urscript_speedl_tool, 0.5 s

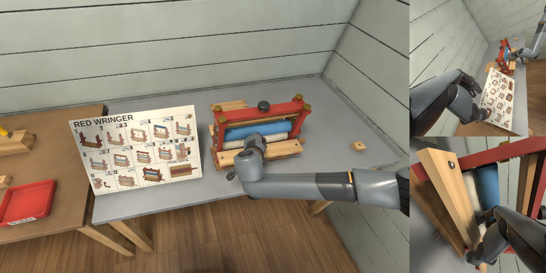R 214 610 431, 64 74 22, -17 -15 97, 41, tips 16 8 123, 27 85 125, 6 44 68, -13 42 60. L -351 164 248, 0 100 1, -57 1 -82, 37, tips 17 -20 124, 26 -74 125, 6 -74 125, -13 -40 67. Base. Head 0 50. Camera 732, 0 77 64, 100 0 0

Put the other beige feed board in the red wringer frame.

speedl(in_tool([-0.040, -0.017, -0.042, 0.00, 0.00, 0.00]), a=5) # right
rq_move(146) # right
set_thumb([0.000, 0.000, 0.000]) # right
set_index([0.001, 0.003, -0.002]) # right
set_middle([0.000, -0.002, 0.008]) # right
set_ring([0.001, -0.004, 0.011]) # right
speedl(in_tool([0.000, 0.000, 0.000, 0.00, 0.00, 0.00]), a=5) # left
rq_move(156) # left
set_thumb([0.000, 0.000, 0.000]) # left
set_index([0.000, 0.000, 0.000]) # left
set_middle([0.000, 0.000, 0.000]) # left
set_ring([0.000, 0.000, 0.000]) # left
set_base([0.000, 0.000, 0.000])
set_head([0.00, 0.00])
